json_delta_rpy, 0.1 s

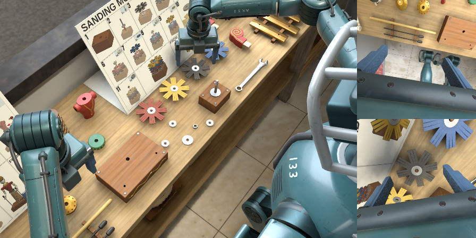R 561 -245 53, 0 0 -100, -71 -71 0, 101. L 442 332 254, 0 0 -100, 0 -100 0, 110. Base. Camera 93 438 952, 34 -44 -83, -77 -63 2

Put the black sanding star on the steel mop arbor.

{"right": {"position": {"x": 0.0, "y": 0.0, "z": -4.1}}}
